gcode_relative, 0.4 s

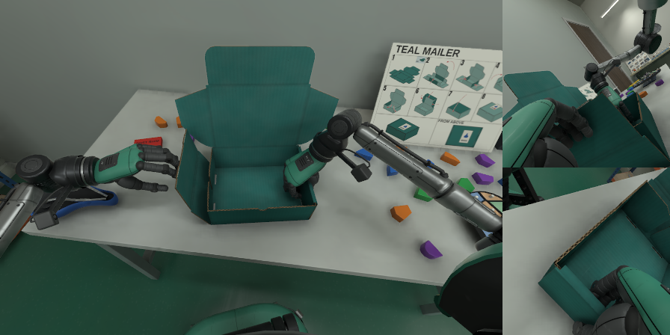R 403 -238 23, 3 -28 -96, -3 96 -28, 5, tips 16 38 124, 22 59 125, 4 56 124, -13 53 121, -27 55 109. L 440 90 115, 0 -70 -71, -1 71 -70, 43, tips 15 -18 124, 22 -75 125, 4 -79 125, -13 -76 121, -27 -78 109. Base. Head -13 44. Camera 134 -18 508, 61 -16 -78, -22 -97 3

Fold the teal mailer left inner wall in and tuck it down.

T1 G91 G1 X0.0 Y0.0 Z0.0 A0.0 B0.0 C0.0 S0.0
T2 G91 G1 X-4.7 Y-41.8 Z6.8 A0.2 B0.1 C-3.9 S57.7
T2 M100 (thumb) -0.1 5.2 0.0
T2 M100 (index) -1.0 -5.7 0.0
T2 M100 (middle) 0.2 -5.6 -0.1
T2 M100 (ring) 0.0 -5.9 0.0
T2 M100 (little) 0.0 -5.7 0.1
